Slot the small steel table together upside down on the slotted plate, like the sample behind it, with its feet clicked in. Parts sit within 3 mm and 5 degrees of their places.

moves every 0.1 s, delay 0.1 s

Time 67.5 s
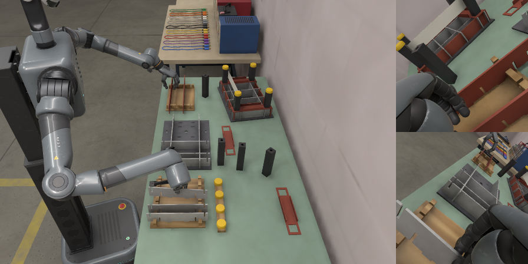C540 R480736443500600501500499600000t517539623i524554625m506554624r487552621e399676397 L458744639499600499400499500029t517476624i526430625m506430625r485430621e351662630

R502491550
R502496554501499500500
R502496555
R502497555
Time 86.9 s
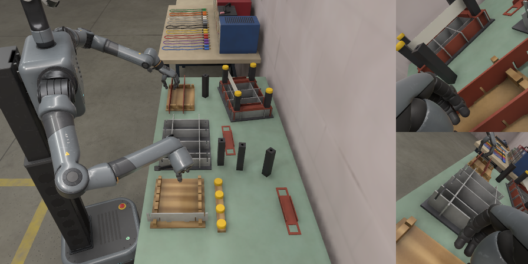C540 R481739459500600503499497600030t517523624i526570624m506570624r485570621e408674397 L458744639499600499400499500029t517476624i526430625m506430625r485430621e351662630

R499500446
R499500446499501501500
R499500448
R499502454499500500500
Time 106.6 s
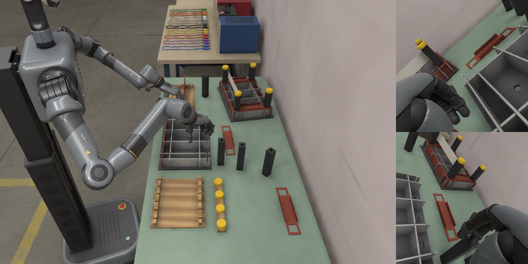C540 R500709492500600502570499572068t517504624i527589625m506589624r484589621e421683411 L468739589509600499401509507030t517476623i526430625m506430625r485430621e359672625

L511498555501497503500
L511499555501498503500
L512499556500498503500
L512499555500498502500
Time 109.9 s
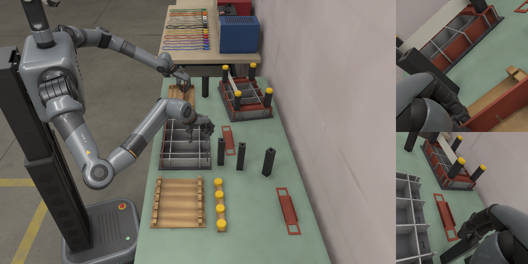C540 R500709492500600502570499572068t517504624i527589625m506589624r484589621e421683411 L478750639499600499400499500000t517462623i524447624m506446624r487447621e375661627

L500498500
L500492500
L500483500
L500472500
L500464498
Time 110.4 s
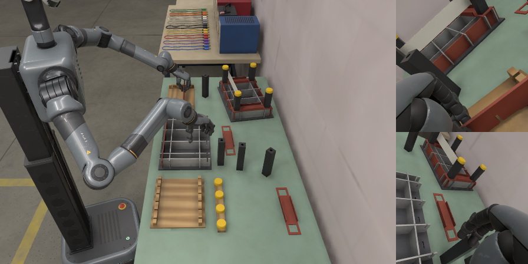C540 R500709492500600502570499572068t517504624i527589625m506589624r484589621e421683411 L478747639499600499400499500000t517462623i524447624m506446624r487447621e374659628

L504461488
L508464477
L512477463500501500500
L515488453500502500500
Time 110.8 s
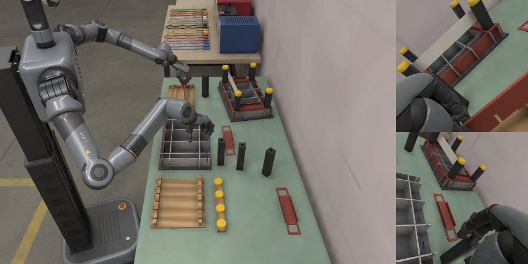C540 R500709492500600502570499572068t517504624i527589625m506589624r484589621e421683412 L479733635500600500400500500000t517462623i524447625m506447624r487448621e371653631

R500500499 L516495446500502499500
L516496447
L516498447500502499500e518512490
L516498448e520512488
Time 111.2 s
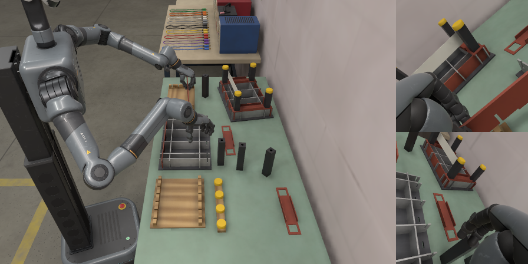C540 R500709492500600502570499572068t517504624i527589625m506589624r484589621e421683411 L486730613500600500400500502000t517462623i524447625m506447624r487448621e375658628

L516498448499502500500e521513486
L516497447499502499500e522514484
L516497448e523512483
L515497447500502499500
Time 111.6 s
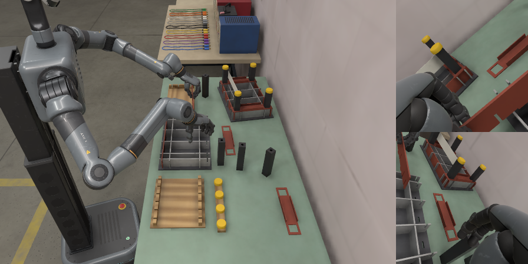C540 R500709492500600502570499572068t517504624i527589625m506589624r484589621e421683411 L493730591501600499400501504000t517462623i524447625m506447624r487448621e385664622

L515496448
L515497448500502499500
L516497448
L516498447500501499500
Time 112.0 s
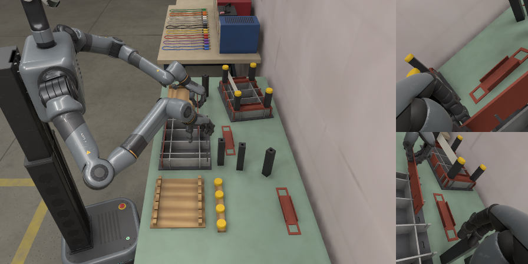C540 R500709492500600502570499572068t517504624i527589625m506589624r484589621e421683411 L499730572502600499400502506000t517462623i524447625m506447624r487448621e395669613

L516497448500502499500e526504470
L514497450e524501469
L513498456500501499500e520501470
L510502464500501499500t504477490i499515493m500505497e515503473
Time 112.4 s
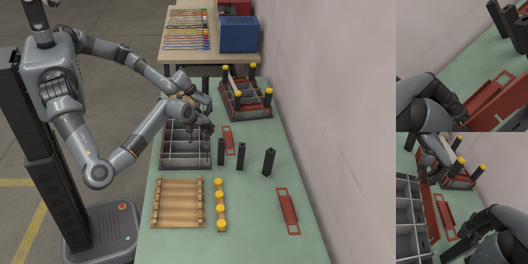C540 R500709492500600502570499572068t517504624i527589625m506589624r484589621e421683411 L507729547503600499400503509000t517462623i524447625m506447624r487448621e406671599

L506508478500501499500e509504481
L502511489e503504489
L500507497
hold
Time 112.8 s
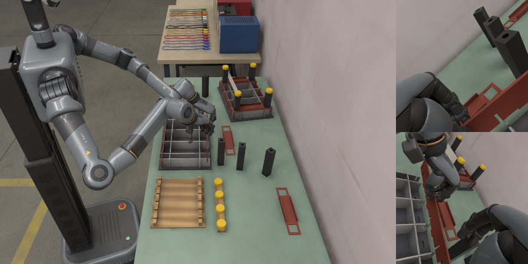C540 R500709492500600502570499572068t517504624i527589625m506589624r484589621e421683411 L510733536503600499401504510000t517462623i524447625m506447624r487448621e410673590

hold
hold
hold
hold
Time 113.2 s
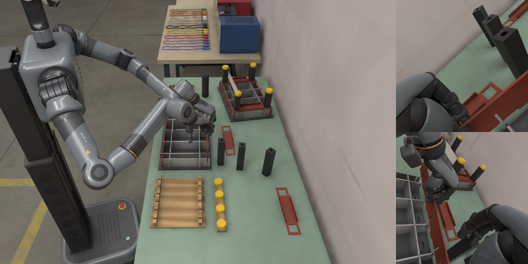C540 R500709492500600502570499572068t517504624i527589625m506589624r484589621e421683411 L510734536504600499401504510000t517462623i524447625m506447624r487448621e410673590

hold
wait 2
L498502500499499500500
L498506500497498499500
L498506500
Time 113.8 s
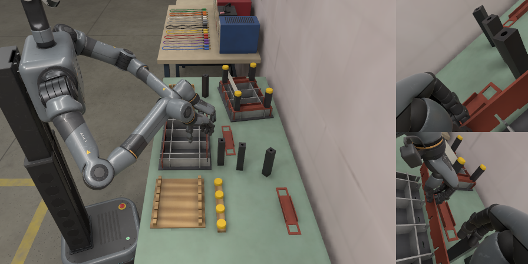C540 R500709492500600502570499572068t517504624i527589625m506589624r484589621e421683411 L510734536504600499401504509000t517462623i524447625m506447624r487448621e410673590

L499503500499499500500
L500504500
L499508500
L499511500
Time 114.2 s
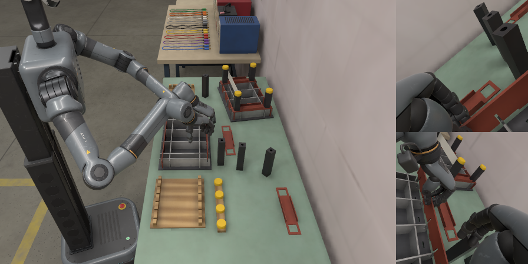C540 R500709492500600502570499572068t517504624i527589625m506589624r484589621e421683411 L510737536504600496400504508000t517462623i524447625m506447624r487449621e409675589

L499512500
L499511500
L499509499
L500505500
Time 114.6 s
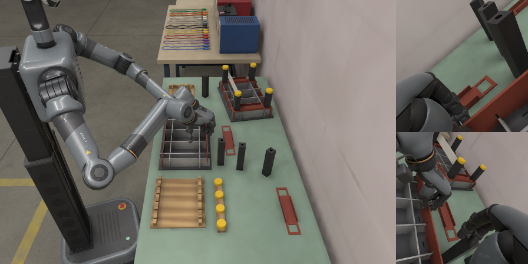C540 R500709492500600502570499572068t517504624i527589625m506589624r484589621e421683411 L510743536504600496400504508000t517462623i524447625m506447624r487449621e409677587

L500502500
L499500500
L498500500
L499500500
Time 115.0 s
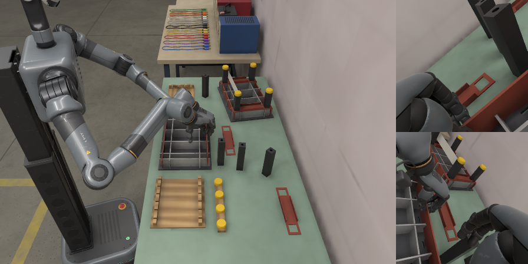C540 R500709492500600502570499572068t517504624i527589625m506589624r484589621e421683411 L510746536504600496400504508000t517462623i524447625m506447624r487449621e408678586

L500501500
hold
hold
hold
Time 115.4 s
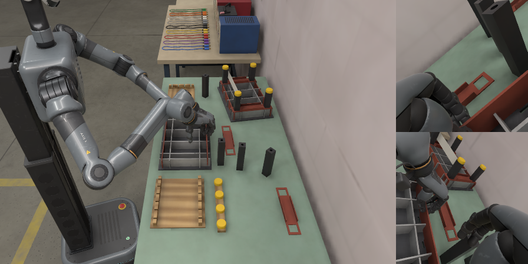C540 R500709492500600502570499572068t517504624i527589625m506589624r484589621e421683411 L510747536504600496400504508000t517462623i524447625m506447624r487449621e408678585

L499501500
L500505500
L500507500
L500506500
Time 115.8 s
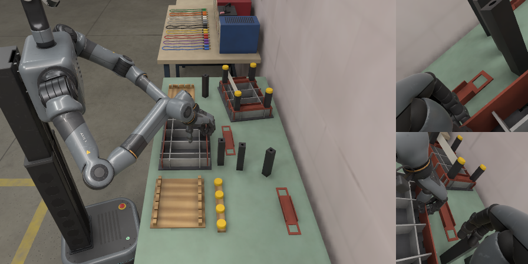C540 R500709492500600502570499572068t517504624i527589625m506589624r484589621e421683411 L510748536504600496400504508000t517462623i524447625m506447624r487449621e408679585

L499505500
L499504499
Lt503478491m500504498
L500499500
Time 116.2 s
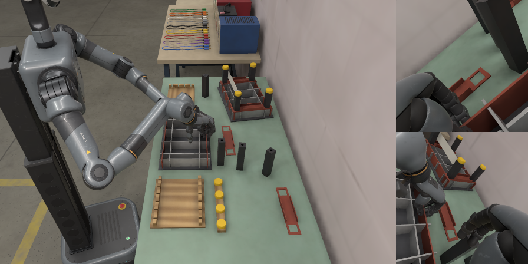C540 R500709492500600502570499572068t517504624i527589625m506589624r484589621e421683411 L510751536504600496400504508000t517462623i524447624m506447624r487449621e408680583

hold
hold
R504503489499503500500 L500500500t502483494i499512495m500503499r500502499
R508507477499507500500 L500499500t501494498i500504498m500501499r500501500
R512512466500509500500 Lt500501500i500499500m500499500r500499500
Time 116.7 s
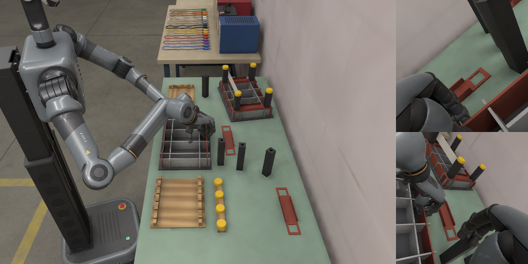C540 R500710490500600501571499570068t517504624i527589625m506589624r484589621e421682411 L510751536504600496400505508000t517462623i524447624m506447624r487449621e408680583

R515516460500510500500 Lt500501500i500499500m500499500r500499500
R516519457500512500500 Lt500501500i500498500m500498500r500498500
R517520455500512500500 L499499500t500502500i500498500m500497500r500497500
R518521454500512500500 L499496500t500505500i501493500m500493500r499492500
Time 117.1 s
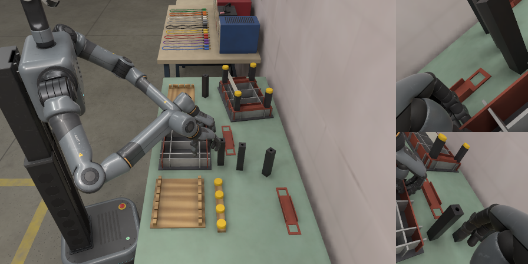C540 R506716474500600501581500559068t517504624i527589625m506589624r484589621e415682407 L510751535504600496400505508003t517465623i524445625m506446624r487447621e408680583

R518521454499513500500 L500492500t500511500i501488500m500488500r499486500
R518521455499513500500 L500483500t500515500i502484500m500485500r498482500e503493510
R518520455500512499500 L499475501t500517500i502483500m500484501r498481500
R518520454500512499500 L496467506t500518500i502483500m500482501r499487501
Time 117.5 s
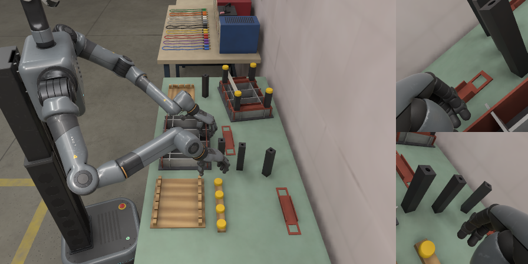C540 R514726454499600501590500543068t517504624i527589625m506589624r484589621e411683406 L510747535505600496400505508025t517475623i525433625m506433624r486433621e408678585

R517520454499513499500 L493461510501501501500t500516500i501484500m500483500r499485500
R517520455499513500500 L489459516501501502500t500510500r499489500
R518520455500513500500 L486459521501501502500e493481531
R519520454500512499500 L484461523501501503500m500498500
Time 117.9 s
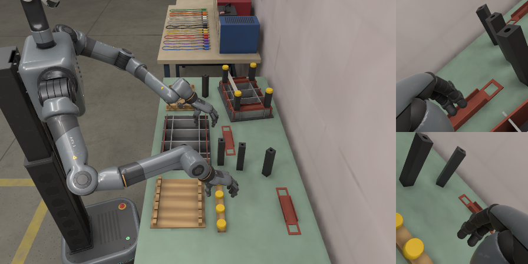C540 R522735434499600501597500525068t517504624i527589625m506589624r484589621e412683406 L507731540504600497400504508065t517494624i527412625m506413624r484414621e407674595

R518521454499512499500 L485463522501502503500
R518520456499512500500 L487469517
R517518458500512500500 L490474513501501502500
R515516464500510499500 L493480511
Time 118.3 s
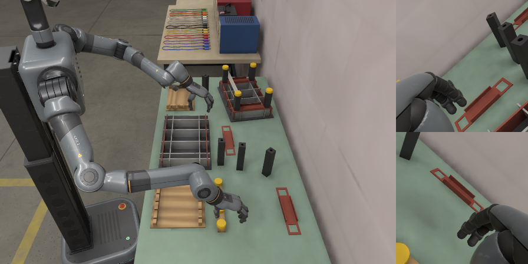C540 R530744415499600501600501508068t517504624i527589625m506589624r484589621e417683410 L501716549501600499401502510068t517496624i527411625m506411624r484411621e403666607

R512513471499508499500 L495485509
R509510478499506499500 L496492505501500501500
R507507484499505500500 L498497502
R504504491
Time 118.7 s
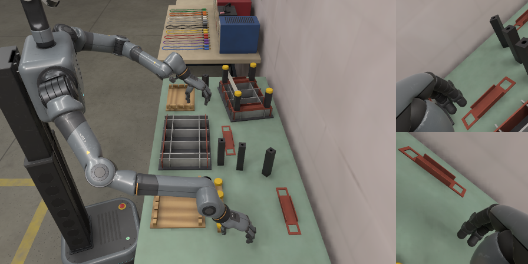C540 R535750401500600501600500495068t517504624i527589625m506589624r484589621e425682413 L498710552500600500401500511068t517496624i527411625m506411624r484411621e402663610

hold
hold
hold
B503500501
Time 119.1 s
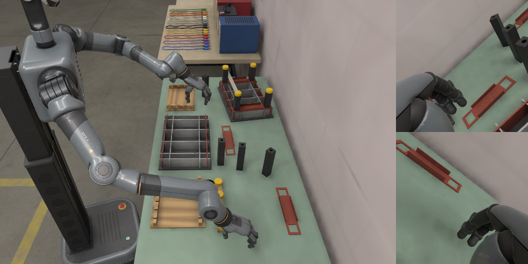C540 R536751399499600501600501493068t517504624i527589625m506589624r484589621e427681415 L498710552499600500401499511068t517496624i527411625m506411624r484411621e402663610

B512500503
B526500509
R503502501500501500500 B539501518
B549502526
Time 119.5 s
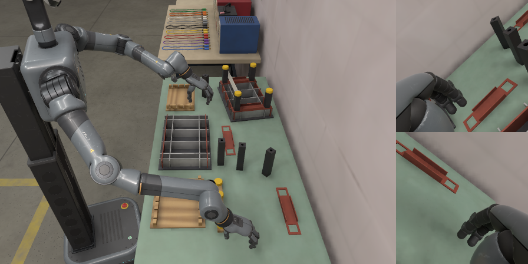C540 R539750398500600501600500492068t517504624i527589625m506589624r484589621e431681416 L503708552500600500401500512068t517496624i527411625m506411624r484411621e408663611

R505502504 B556502527
B559503526
L499499501 B558503525
B554503522
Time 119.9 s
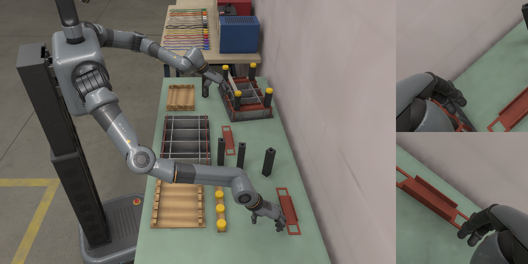C540 R568751418500600501600500497068t517504624i527589625m506589624r484589621e457682428 L523710569499600500400499506068t517496624i527411625m506411624r484411621e423663622

B546503516
R498499499 L499500499 B535503512
B522502506
L496497498
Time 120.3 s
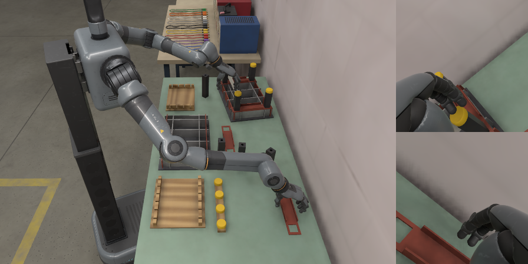C540 R592752437499600500600501502068t517504624i527589625m506589624r484589621e480682440 L538710585499600500400499500068t517496624i527411625m506411624r484411621e435663632

hold
hold
hold
hold
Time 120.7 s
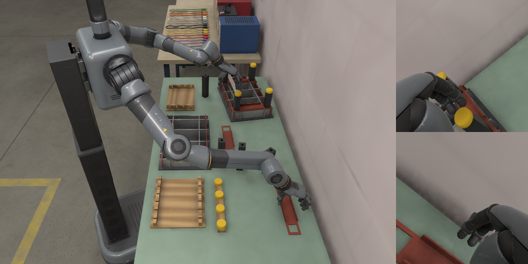C540 R592751437500600501600500502068t517504624i527589625m506589624r484589621e482682441 L539709585500600500400500500068t517496624i527411625m506411624r484411621e437663633

hold
hold
hold
hold
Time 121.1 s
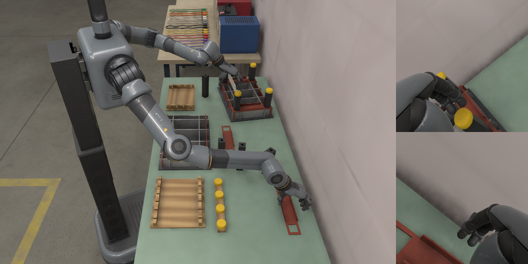C540 R593751437500600500600500502068t517504624i527589625m506589624r484589621e482682441 L540710585499600500400499501068t517496624i527411625m506411624r484411621e437663633

hold
R499510502t500502500i500497500m500497500r500497500 B500500500
R497519502501500500500t500504500i500495500m500495500r500495500
R497520502m500495500
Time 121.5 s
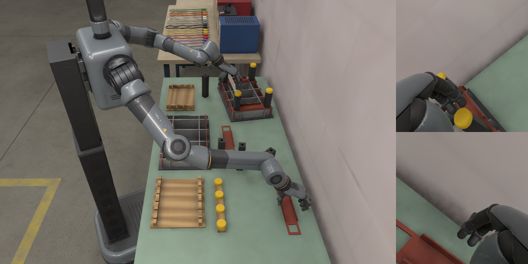C540 R592752437500600501600500502067t517505624i527588625m506588624r484588621e482682441 L539709585499600500400499501068t517496624i527411625m506411624r484411621e437663633

R499516500t500504500i500495500m500495500r500495500
R500510500t500504500i500495500m500495500r500495500
R500506500t500504500i500495500m500495500r500495500
Rt500504500i500495500m500495500r500495500
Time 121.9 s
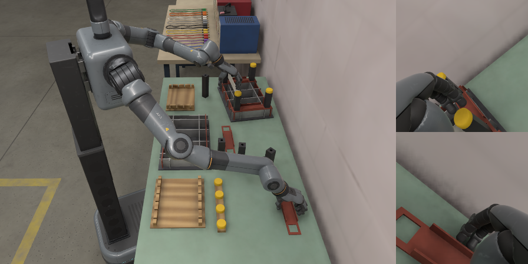C540 R592759437500600502600500502055t517510624i527581625m506581624r484581621e483683445 L539709585499600500400499501068t517496624i527411625m506411624r484411621e437663633

Rt500504500i500495500m500495500r500495500
Rt500504500i500495500m500501500r500495500
Rt500504500i499495500m500502500r500494500
Rt500507499i500496499m500498499r500498499
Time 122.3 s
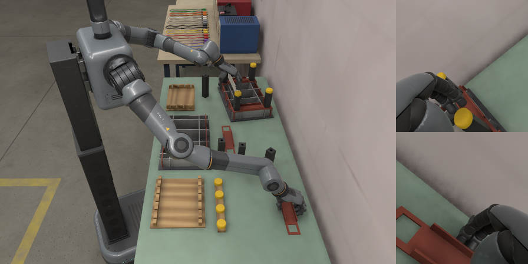C540 R592760437500600501600500502046t517514624i526576625m506577624r485576621e484683445 L539709585499600500400499501068t517496624i527411625m506411624r484411621e437663633

Rt502523496i499488498m500492499r500496499
Rt503538489i498481495m500488497r500494499
Rt504541487i498478494m500489497
Rt504542486i498476493m500487497
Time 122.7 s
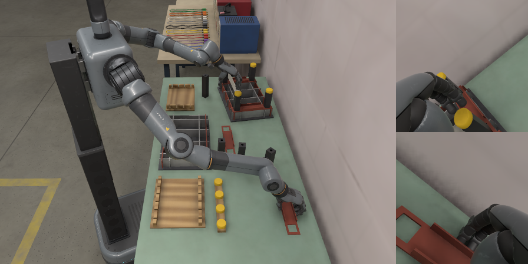C540 R592760437500600501600500502042t517516623i526574625m506575624r485575621e484683445 L539709585499600500400499501068t517496624i527411625m506411624r484411621e437663633

Rr500493498
R500498500 L500501498
R500492500 L500504489
R499483500 L499509477500499500500
R493476502500497500500 L498515466
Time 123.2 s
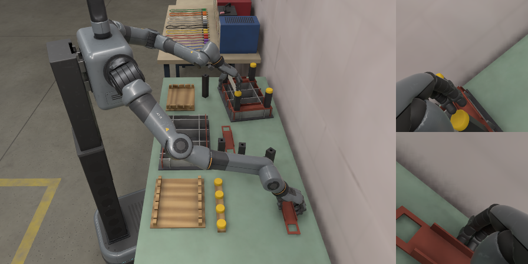C540 R592758438500600502600500502042t517516624i526574625m506575624r485575621e483683444 L540711582499600500400499500068t517496624i527411625m506411624r484411621e438664632

R484473503500494500500 L498522461500499500500
R469479507500489500500 L498530462500499500500
R455486511500484500500 L498536464500499500500
R448491515500481500500 L498540466500499499500e507518475
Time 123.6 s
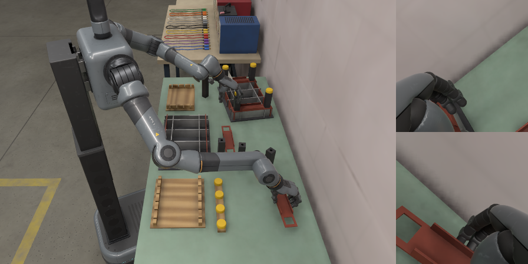C540 R582750439500600501599500514041t517516624i526574625m506575624r485575621e473683435 L539721566499600500400499499068t517496624i527411625m506411624r484411621e443670623

R447491517500480500500 L499540467500499499500e506517473
R448492519500481501500 L499540469499499499500e505517472
R449492520500481501500 L499538470e504516471
R449492521501480501500 L500532475500499499500e503513474
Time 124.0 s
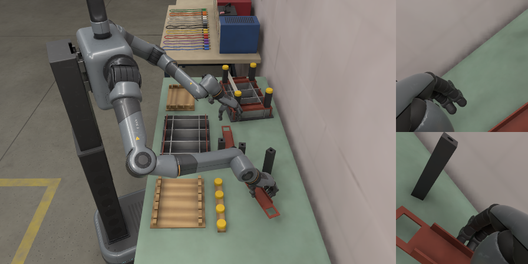C540 R560746446500600501592500540041t517516624i526574625m506575624r485575621e454680422 L539739552499600499400499497068t517496624i527411625m506411624r484411621e445678612

R450492522501480501500 L499526479e503510477
R451492524501481501500 L499521484
R452492526500481501500 L499515488
R453492528500480501500 L499508494
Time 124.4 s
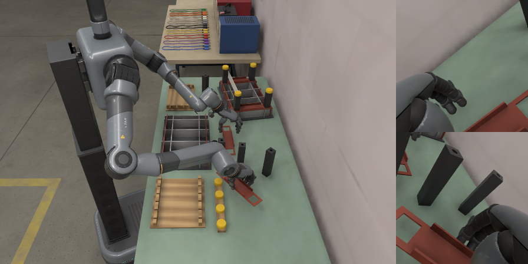C540 R539743455500600501577499564041t517516624i526574625m506575624r485575621e440673415 L539749543500600500400500496068t517496624i527411625m506411624r484411621e447682601

R454492529501480501500
R455493530501481501500
R456493531500481500500r500494499
R457493533500481500500
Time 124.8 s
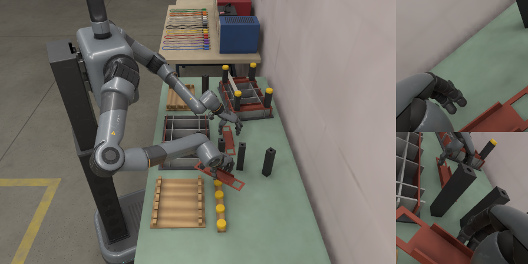C540 R520740467500600501556499583041t517516624i526574625m506575624r485575621e432666411 L539750542500600500400500496068t517496624i527411625m506411624r484411621e447683600

R457493534501481501500
R459494535501481501500
R460495537501481501500
R461496538500481501500
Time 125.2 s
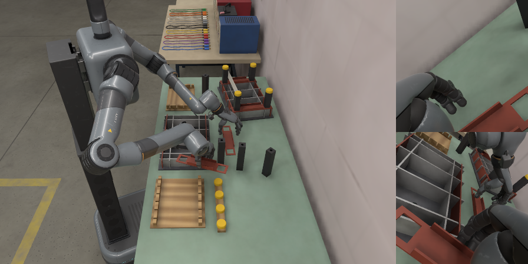C540 R502737482500600501531499595041t517516624i526574625m506575624r485575621e428661409 L539750542500600500400500496068t517496624i527411625m506411624r484411621e447683600

R464496537500482500500
R476497526501488500500
R487498514501494500500 L500500500
R493500508500496500500
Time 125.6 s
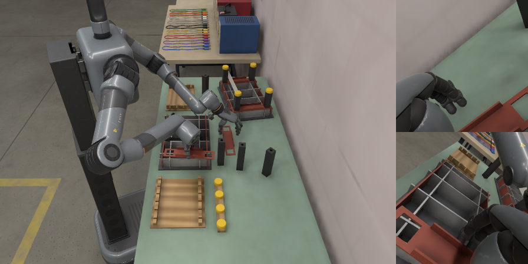C540 R490736494500600501511499599041t517516624i526574625m506575624r485575621e431660409 L539750542500600500400500496068t517496624i527411625m506411624r484411621e447683600

R494500506500497501500
R495500507501497501500
R496500507500497499500e478530515
R495501506500497499500e451559538
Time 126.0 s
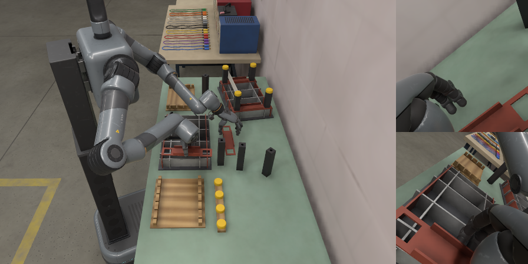C540 R487736498499600501504499600041t517516624i526574625m506575624r485575621e433661409 L539750542500600500400500496068t517496624i527411625m506411624r484411621e447683600

R492502506500498501500e450560548
R492507506500498501500e473534533
R496510505500498500500e492512513
R499507502
